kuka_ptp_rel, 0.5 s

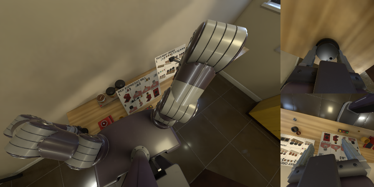R joints 50 -7 28 116 0 44 98, 241 -404 399, 0 0 -100, -53 84 0, 94. L joints 48 54 52 73 10 2 -119, 272 422 26, 0 0 -100, -88 -48 0, 69. Torso joints 877. Base. Camera -1 -25 932, 42 -18 -89, -40 -91 0

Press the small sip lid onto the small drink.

R: PTP_REL {A1 -0.08, A2 -0.03, A3 0.00, A4 0.02, A5 -0.03, A6 0.01, A7 0.10}
L: PTP_REL {A1 -15.63, A2 -6.07, A3 -15.11, A4 21.23, A5 1.53, A6 -0.07, A7 21.71}
L: GRIP(64.9)
